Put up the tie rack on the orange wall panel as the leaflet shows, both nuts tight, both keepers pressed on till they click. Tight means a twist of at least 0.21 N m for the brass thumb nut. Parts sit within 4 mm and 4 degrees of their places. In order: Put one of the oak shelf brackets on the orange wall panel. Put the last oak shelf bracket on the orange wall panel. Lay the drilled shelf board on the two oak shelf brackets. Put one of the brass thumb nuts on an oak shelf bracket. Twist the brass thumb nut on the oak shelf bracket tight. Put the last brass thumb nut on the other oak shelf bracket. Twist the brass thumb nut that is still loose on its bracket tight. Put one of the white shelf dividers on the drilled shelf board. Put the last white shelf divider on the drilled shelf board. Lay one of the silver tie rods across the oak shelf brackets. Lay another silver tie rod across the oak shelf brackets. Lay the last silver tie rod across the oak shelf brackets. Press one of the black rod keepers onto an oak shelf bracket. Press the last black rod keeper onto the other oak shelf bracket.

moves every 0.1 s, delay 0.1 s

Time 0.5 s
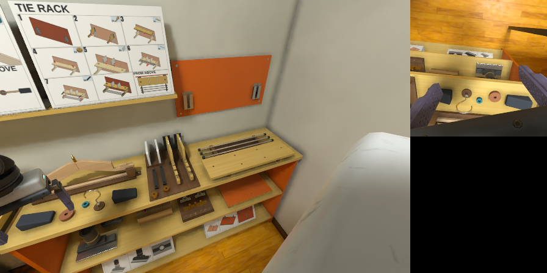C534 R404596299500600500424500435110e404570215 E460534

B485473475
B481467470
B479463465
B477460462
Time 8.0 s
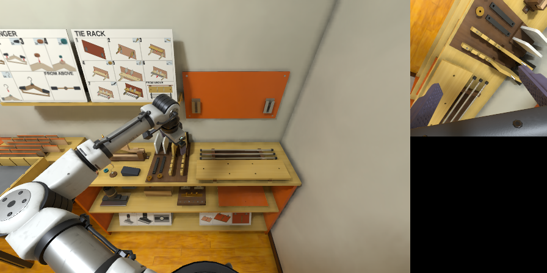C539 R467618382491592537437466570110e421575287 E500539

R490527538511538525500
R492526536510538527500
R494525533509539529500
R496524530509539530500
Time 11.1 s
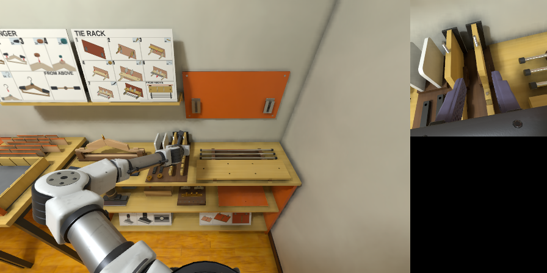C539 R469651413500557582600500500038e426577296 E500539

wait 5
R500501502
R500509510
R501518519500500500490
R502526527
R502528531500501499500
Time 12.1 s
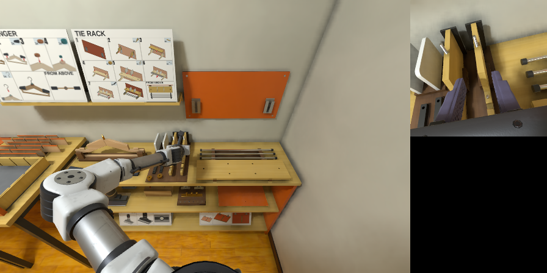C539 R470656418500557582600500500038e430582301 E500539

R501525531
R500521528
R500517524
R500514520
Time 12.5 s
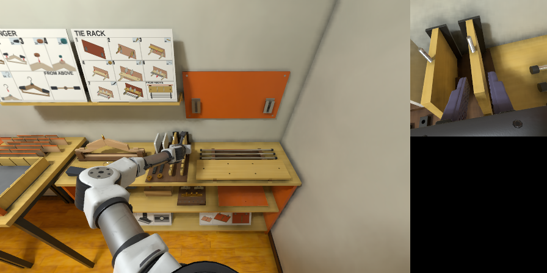C539 R470667431501558582600499499028e438589310 E500539

R500508512
R501503505
hold
R500499500500500500472
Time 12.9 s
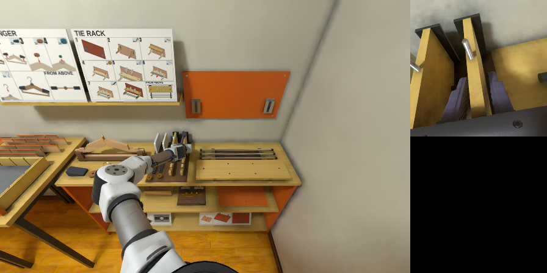C539 R470669434501558582600499499028e441591312 E500539

hold
hold
hold
hold
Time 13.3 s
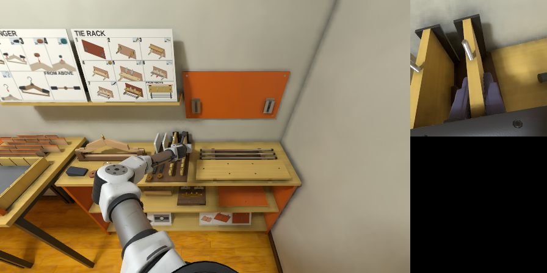C539 R470669434501558582600499499012e441590312 E500539

hold
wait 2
R500488497
R502475494
R508464493
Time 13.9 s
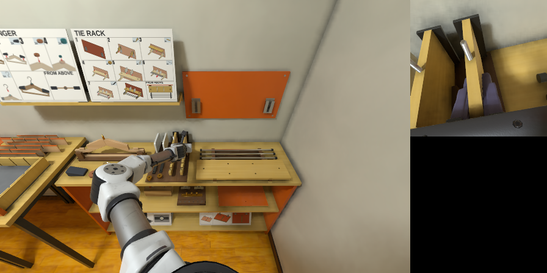C539 R470665433501558582600499499012e440587311 E500539

R517463494
R531465497
R543467498
R549467499
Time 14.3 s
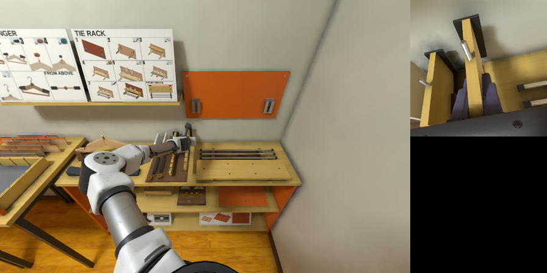C539 R481651431501558582600499500012e441576312 E500539

R549467499
R549467499
R550468498
R550467498
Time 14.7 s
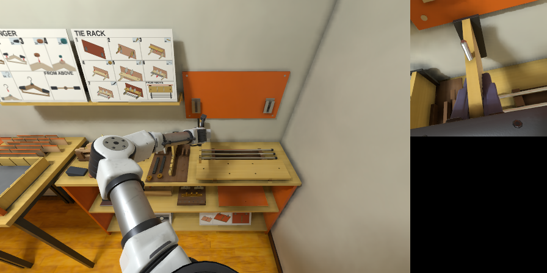C539 R501638431501557582600499500012e448568318 E500539

R550468498
R549467499
R549467499
R550467499
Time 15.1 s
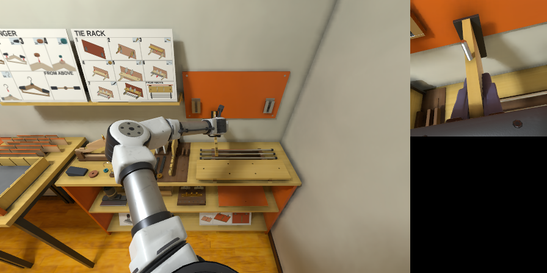C539 R521625430501558582600499500012e458561323 E500539

R550468499
R550468499
R549468499e535485510
R550468499e537485509
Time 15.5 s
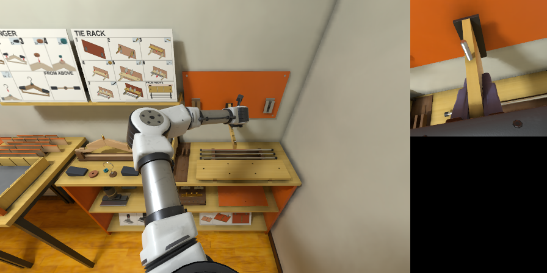C539 R540612430500558582600500500012e471555327 E500539

R550468499e538488508
R550468499e539490507
R549468500
R550468500
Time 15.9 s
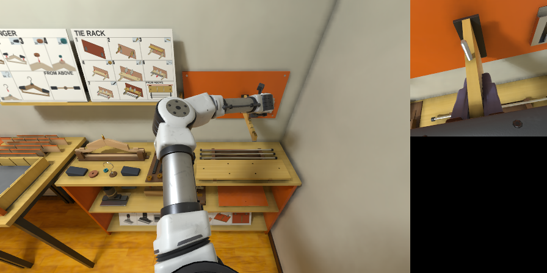C539 R560599430500557582600500500012e487551330 E500539

R550469499
R549469499
R547470499e546495499
R539475500e540496497
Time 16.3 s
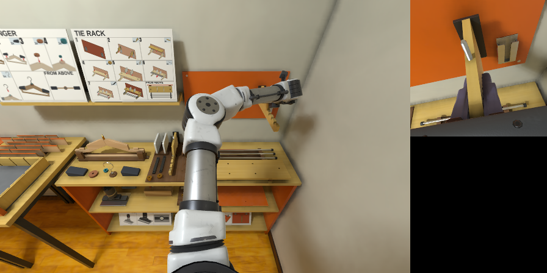C539 R582586430500558582600500500012e505550331 E500539

R529481500e531498497
R514490500
R505496500
hold
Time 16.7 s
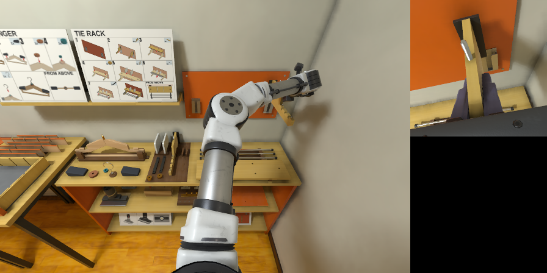C539 R588583430500557582600500500012e513549330 E500539

hold
R507505504
R513510509499500500500
R516512512
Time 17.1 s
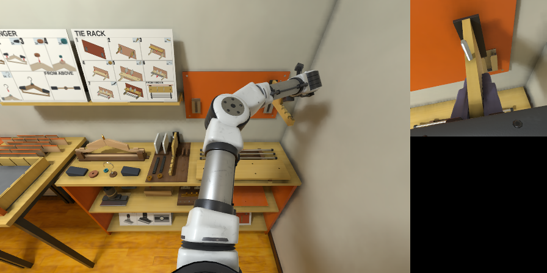C539 R590585431500558582600500500012e517552330 E500539

R512509512499500501500
R507505510
R502503509
R500504507
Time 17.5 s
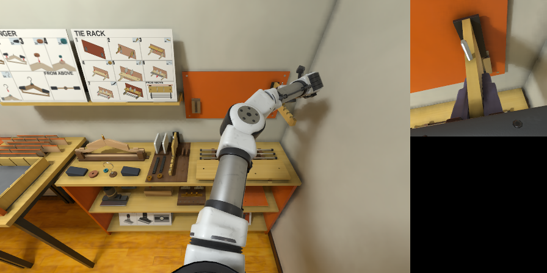C539 R594588436499559581600501500012e525557330 E500539

R500506505
R501508502
R501511500
R500517500
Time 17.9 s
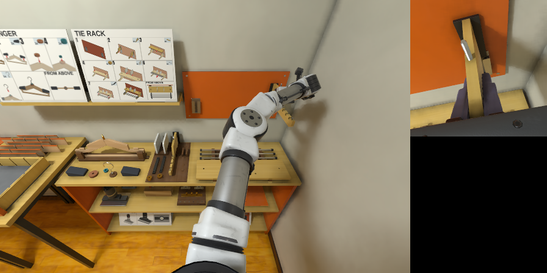C539 R594591437499558581600501500012e526559330 E500539

R499522500
R499525500
R500525500e498508502
R500524500e499506501
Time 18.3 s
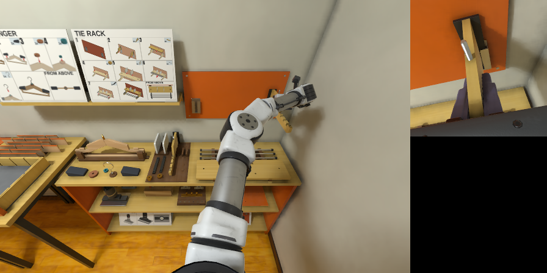C539 R594600437499558581600501500012e524562331 E500539

R500521500
R500517500
R500511500500500500500
R499506501
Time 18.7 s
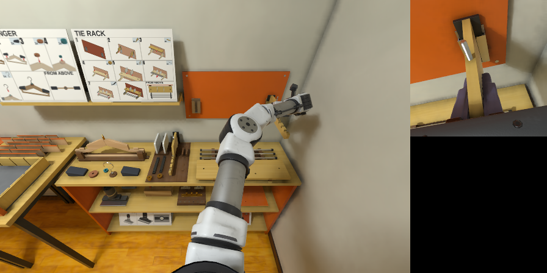C539 R594607437499558581600501500012e524565332 E500539

hold
hold
R499501501499500500526
hold
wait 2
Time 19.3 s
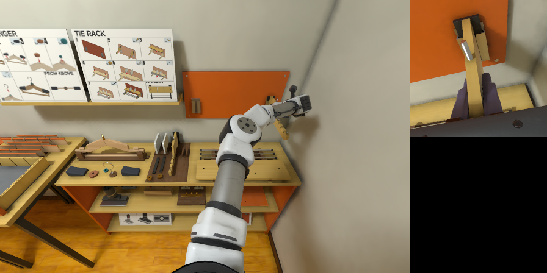C539 R594608437500558582600501500012e524565332 E500539

hold
hold
R501500499
hold
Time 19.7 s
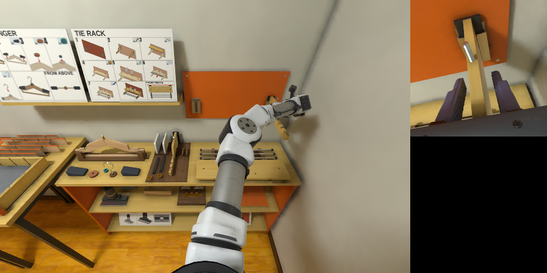C539 R594608437500558581600501500038e524565332 E500539

hold
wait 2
R500492488
R500483476501500500500
R500473464
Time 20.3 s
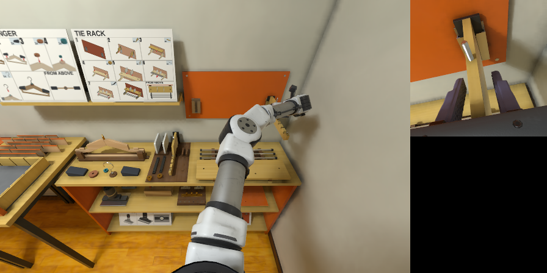C539 R594606434500559581600501500038e520562332 E500539

R497472458e474468497
R484480460e465469496
R468495468500500501500e454483499
R454509479e446499502
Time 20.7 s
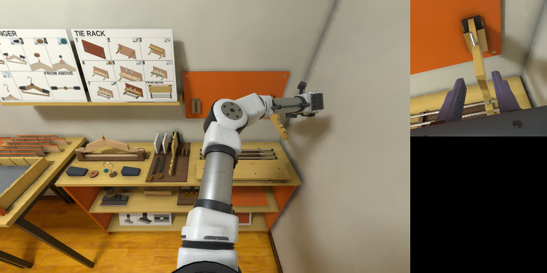C539 R590597419500557582600501500038e506551331 E500539

R449517487e445504500
R446521492e448502496
R446521492e450501493
R446521492e452502491
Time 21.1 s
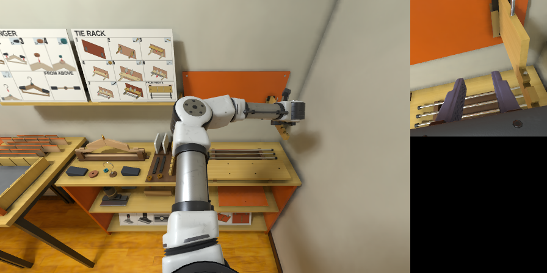C539 R567605413500557582600501500038e485552330 E500539

R446522492e453502488
R446523493e455502486
R446522493e457503484
R447522494e458505483
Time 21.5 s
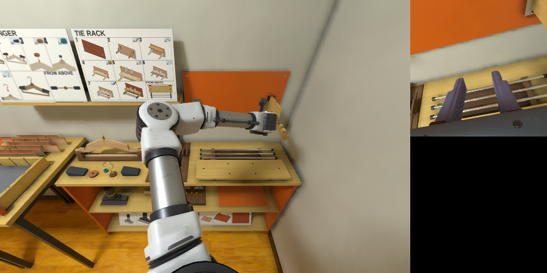C539 R548612410500557582600501500038e467553325 E500539

R447523496e460508482
R447524499e462508481
R447524500e464511480
R447523502e468510480
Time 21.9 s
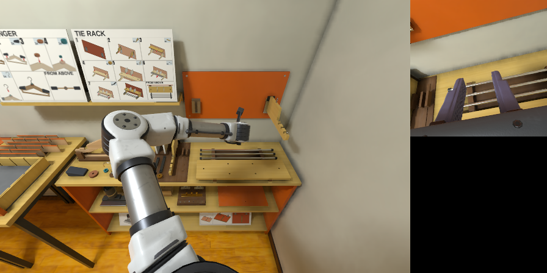C539 R527622409500558582600501499038e451557317 E500539

R447525504e470512480
R448525505501500500500e472512480
R448525506
R448524506
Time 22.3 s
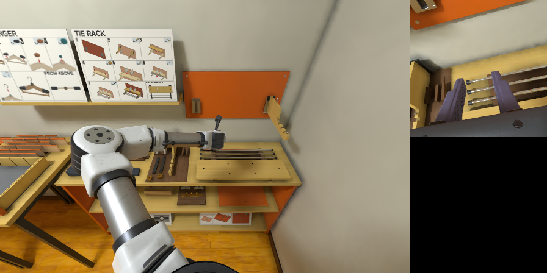C539 R506631410500557582600501499038e440562309 E500539

R447524506
R448525505
R448525506
R448525506
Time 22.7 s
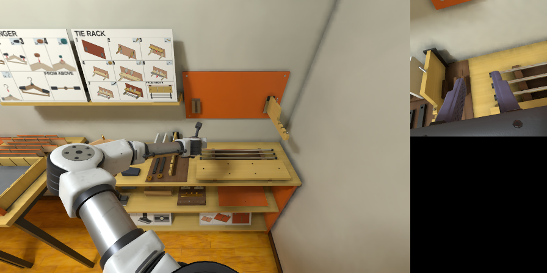C539 R485641412500557582600501499038e432568302 E500539

R448524506
R449524505
R451522505
R459519504
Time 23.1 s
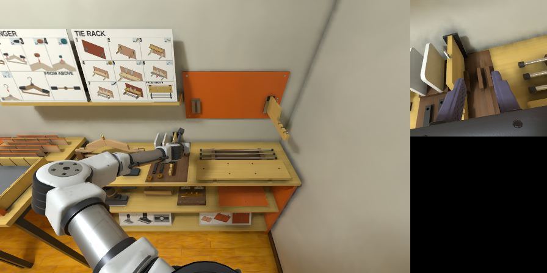C539 R465651415500557582600501499038e427574296 E500539

R470513503
R484507502500499499500
R494502501
hold
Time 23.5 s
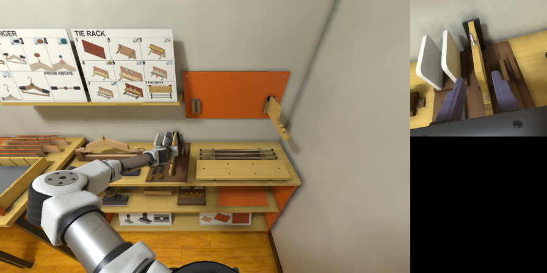C539 R454656416500557582600500500038e426576295 E500539

hold
R501506509
R502513518500500500490
R502518524
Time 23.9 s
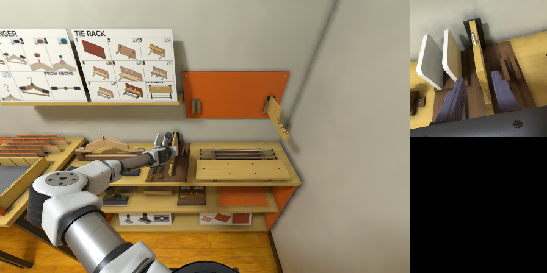C539 R454658418500557582600500500038e428578298 E500539

R501519525
R500517525
R501516523
R500514521
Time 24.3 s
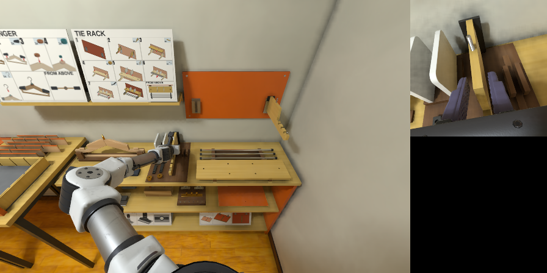C539 R455666429500557582600500500028e435584306 E500539

R500512517
R500507511
R500502504
hold
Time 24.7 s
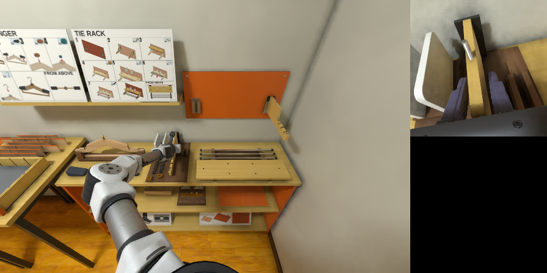C539 R455669434500557582600500500028e439587310 E500539

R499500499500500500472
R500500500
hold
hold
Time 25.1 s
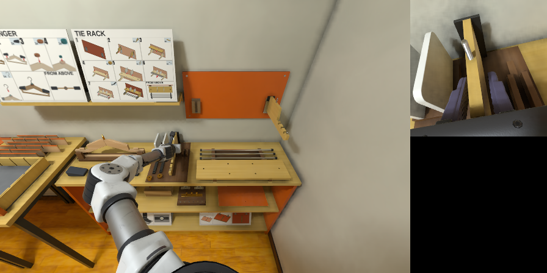C539 R455669434500557582600500500015e439587310 E500539

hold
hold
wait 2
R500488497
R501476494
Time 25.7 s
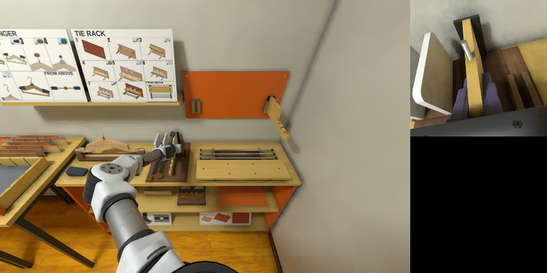C539 R455668433500558582600500500012e439586310 E500539

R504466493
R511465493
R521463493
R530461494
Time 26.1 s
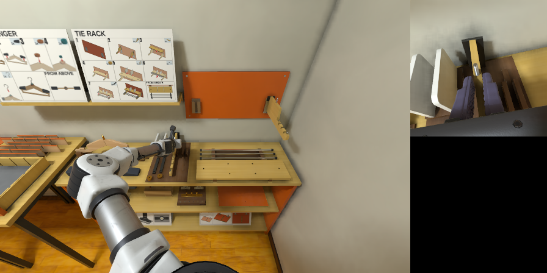C539 R458654431500557582600500500003e436573308 E500539

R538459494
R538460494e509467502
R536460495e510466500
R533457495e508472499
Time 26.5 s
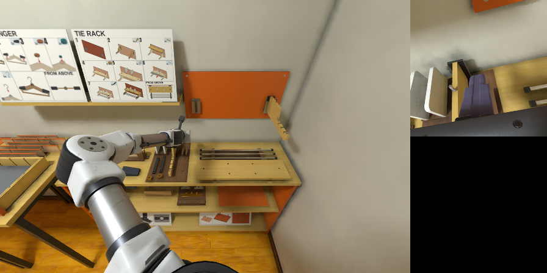C539 R473638428500557582600500500000e439560308 E500539

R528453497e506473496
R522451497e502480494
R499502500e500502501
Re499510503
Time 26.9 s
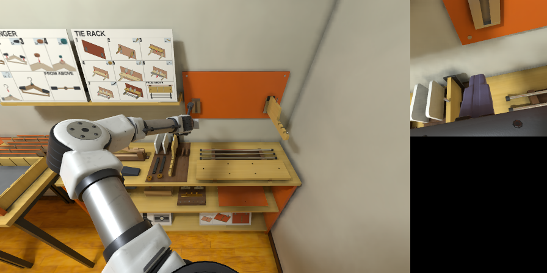C539 R481623428500557582600500500000e441552307 E500539

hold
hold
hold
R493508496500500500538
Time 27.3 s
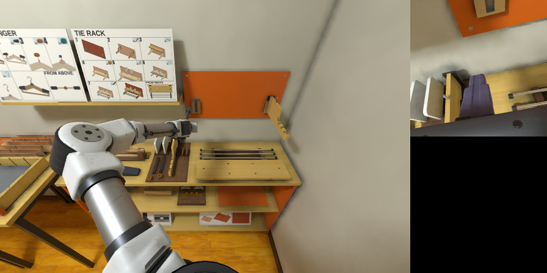C539 R479628428500557582600500500000e440554308 E500539

R484518493
R476527488
R473531485
R470535484
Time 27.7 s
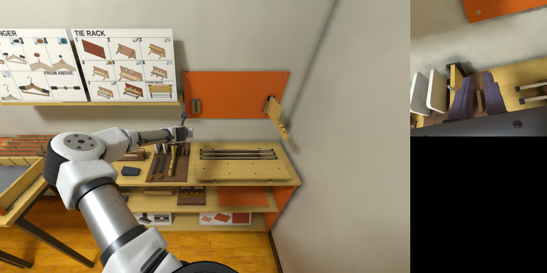C539 R471638423500557582600500500032e435561304 E500539

R469536484
R469534484
R471532485
R477526488
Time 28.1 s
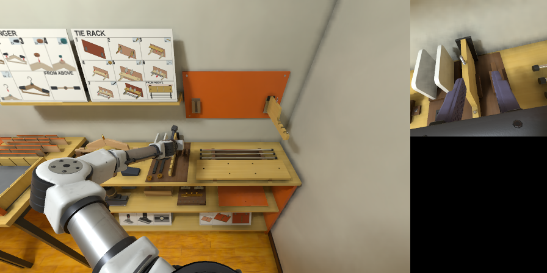C539 R459651417500557582600500500038e427572297 E500539

R483519491
R491509495
R496504498
R500500500
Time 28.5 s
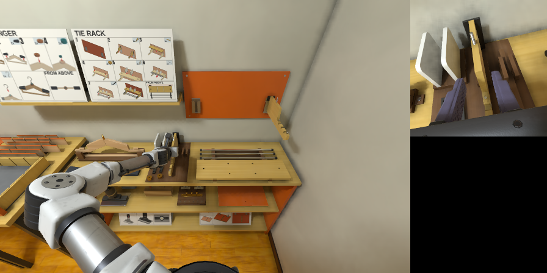C539 R455656415500557582600500500038e425577294 E500539

hold
hold
R500505509500501501500
R500512518500501501490
R501517525
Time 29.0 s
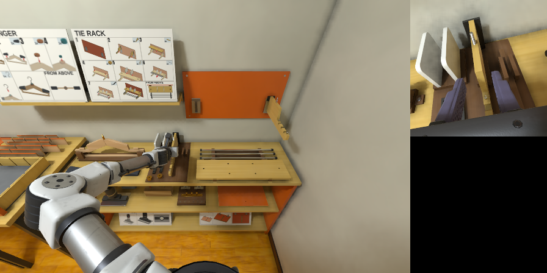C539 R454658417500557582600500499038e427578297 E500539

R501518525
R501516524
R500516523
R500514521
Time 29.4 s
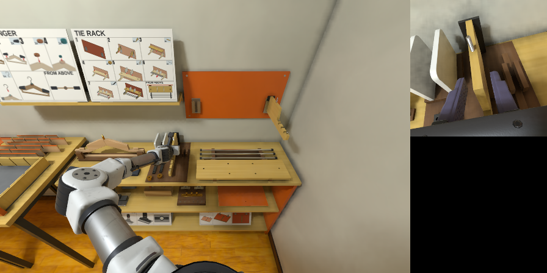C539 R455665427501557582600501499028e434584305 E500539

R500512517
R500507510
hold
hold
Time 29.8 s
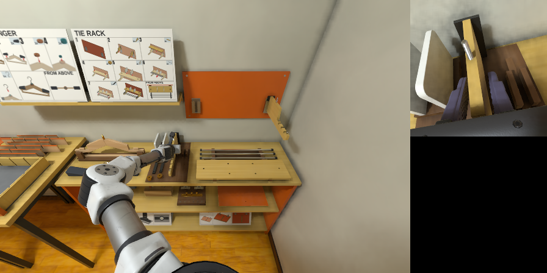C539 R455669432501558582600501499028e438587309 E500539

R500500500500500500472
hold
hold
hold
hold
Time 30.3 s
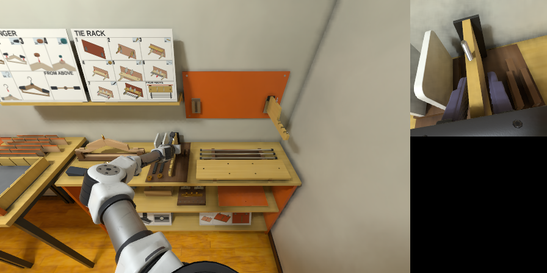C539 R455669432501557582600501499012e438587309 E500539

hold
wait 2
R500488497
R501476495
R504465494
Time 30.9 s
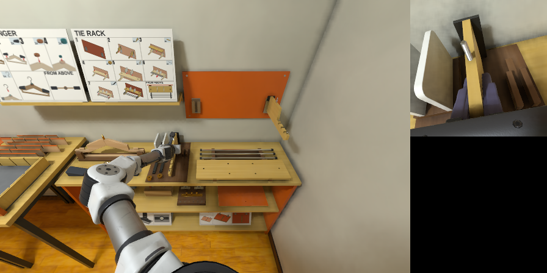C539 R455666432500558582600501499012e436583308 E500539

R511464493
R521462495
R530460496
R536458497
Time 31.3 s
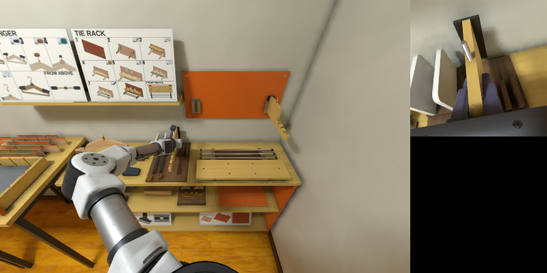C539 R460652429500557582600501499012e436569307 E500539

R537458497e510467503
R535458498
R532456498e510470500
R527452499e505478497
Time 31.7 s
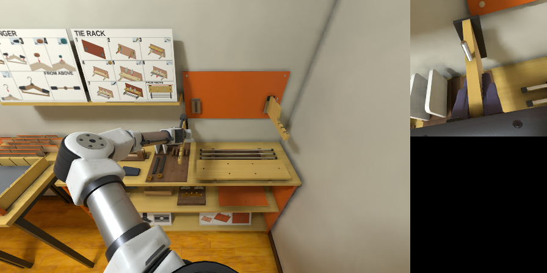C539 R474635428500557582600501499012e441556308 E500539

R522449499e498487493
R514447500e494493491
R508446501e492498491
R503446501e491503492
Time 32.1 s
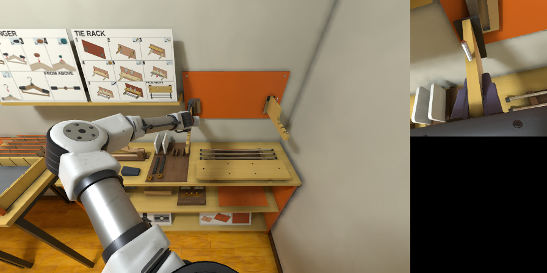C539 R482612428500558582600501499012e439552305 E500539

R500445502e494499493
R499445502e497496495
R500448502e500494497
R500458501e501494498
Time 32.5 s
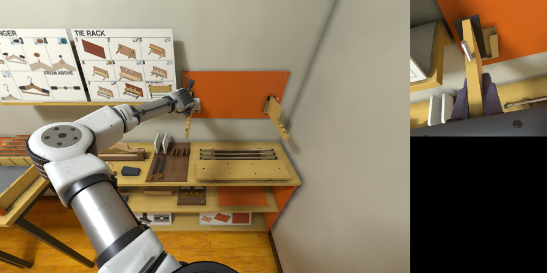C539 R482593429500558582600501499012e437551302 E500539

R500469501e501497500
R500482501e500500500
hold
hold
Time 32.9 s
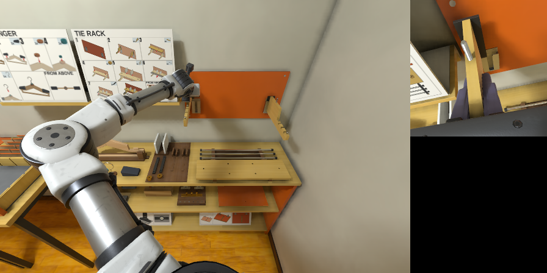C539 R482582429500558582600501499012e438550302 E500539

hold
hold
R507505504500499500500
R514511509
R518513512499499499500
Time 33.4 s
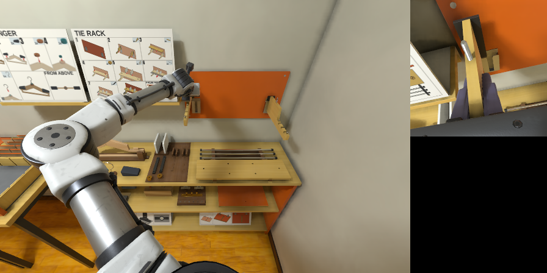C539 R485584431499557582600501500012e439551305 E500539

R514511512
R508506510
R503504509
R501503507
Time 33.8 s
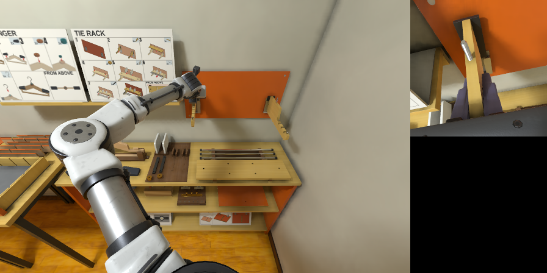C539 R489587435499558581600500501012e443554310 E500539

R500506505
R500509502
R500512501
R500517500
